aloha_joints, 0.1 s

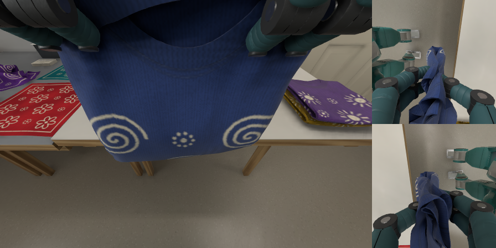R joints 117 50 -88 128 -70 73 97, 288 -54 1033, 0 0 -100, -100 0 0, 3, tips 0 -9 143, 12 11 145, -12 11 145. L joints 121 54 -94 129 -68 69 93, 290 70 1036, 0 0 -100, 100 0 0, 2, tips 0 9 143, 12 -10 145, -12 -11 146. Torso joints 487. Base. Head 0 45. Camera 190 0 1047, 71 0 -71, 0 -100 0
[2.117, 0.942, -1.637, 2.257, -1.195, 1.205, 1.629, 0.02, 0.000, 0.009, 0.143, 0.012, -0.010, 0.145, -0.012, -0.011, 0.146, 2.039, 0.881, -1.538, 2.227, -1.227, 1.277, 1.686, 0.02, 0.000, -0.009, 0.143, 0.012, 0.011, 0.145, -0.012, 0.011, 0.145, 0.487, 0.000, 0.000, 0.000, 0.001, 0.787]

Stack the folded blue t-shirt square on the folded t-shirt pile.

[2.117, 0.939, -1.637, 2.252, -1.194, 1.206, 1.627, 0.00, 0.000, -0.004, 0.137, 0.012, 0.001, 0.140, -0.012, 0.002, 0.140, 2.037, 0.885, -1.539, 2.227, -1.227, 1.276, 1.681, 0.00, 0.000, 0.003, 0.136, 0.012, 0.000, 0.141, -0.012, -0.001, 0.140, 0.487, 0.008, -0.020, 0.000, 0.001, 0.786]
